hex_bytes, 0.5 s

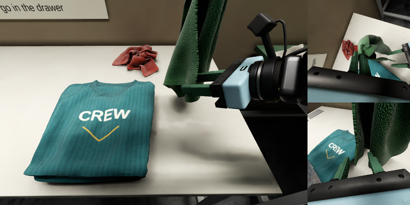R 95 220 259, -63 53 57, 68 2 73, 49. L 84 6 333, 12 78 62, 22 58 -78, 5. Base. Head 0 48. Camera 1213, 0 74 67, 100 0 0

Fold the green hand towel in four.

7FE80182A8008008008F0800800800800800800FFF800800800800800
